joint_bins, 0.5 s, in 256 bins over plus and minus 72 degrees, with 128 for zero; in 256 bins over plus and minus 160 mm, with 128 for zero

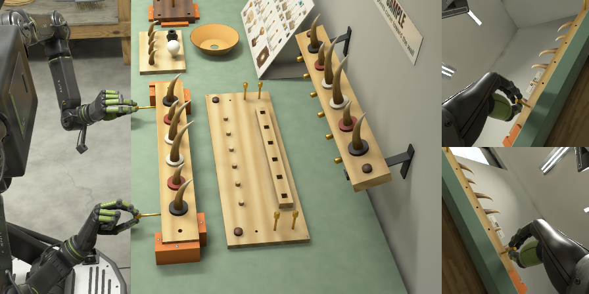R joints 15 58 -89 112 -115 -86 98, 333 -187 29, 100 -2 3, -2 51 86, 5, tips 15 36 124, 23 55 125, 6 58 125, -10 43 56, -22 41 51. L joints 20 63 -94 109 -116 -90 106, 334 223 30, 100 -4 5, 6 50 -86, 4, tips 15 -36 123, 25 -57 125, 6 -54 124, -10 -43 56, -22 -41 51. Torso joints 399. Base. Camera 420 -1076 1089, 10 72 -69, 99 -12 2

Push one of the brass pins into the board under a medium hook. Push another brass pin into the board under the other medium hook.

136 125 131 122 135 134 134 0 128 128 128 128 128 128 128 128 128 128 128 128 128 128 128 134 125 132 122 133 134 134 0 128 128 128 128 128 128 128 128 128 128 128 128 128 128 128 128 128 128 128
